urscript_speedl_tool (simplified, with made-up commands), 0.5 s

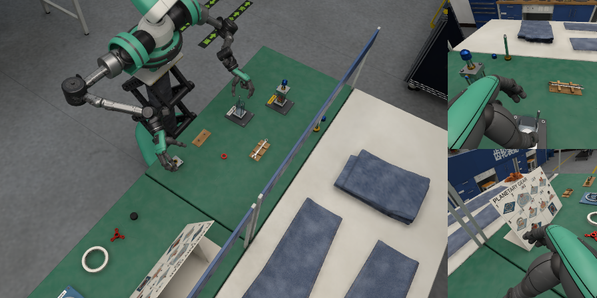R -166 1304 809, 72 67 -18, -26 2 -96, 96, tips 15 -12 123, 21 106 124, 4 106 125, -13 107 122, -28 104 102. L 112 1410 1250, -7 82 -57, -99 2 14, 60, tips 15 -9 124, 24 -84 126, 6 -85 126, -10 -40 66, -22 -39 59. Base. Camera 1574, 1 84 55, 100 -2 0

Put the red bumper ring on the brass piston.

right: speedl(in_tool([0.001, 0.000, -0.001, 0.00, 0.00, 0.00]), a=5)
right: rq_move(0)
right: set_thumb([0.000, 0.000, 0.000])
right: set_index([0.000, 0.000, 0.000])
right: set_middle([0.000, 0.000, 0.000])
right: set_ring([0.000, 0.000, 0.000])
right: set_little([0.000, 0.000, 0.000])
left: speedl(in_tool([0.000, 0.000, -0.001, 0.00, 0.00, 0.00]), a=5)
left: rq_move(93)
left: set_thumb([0.000, 0.000, 0.000])
left: set_index([0.000, 0.000, 0.000])
left: set_middle([0.000, 0.000, 0.000])
left: set_ring([0.000, 0.000, 0.000])
left: set_little([0.000, 0.000, 0.000])
set_base([0.051, -0.034, -0.113])
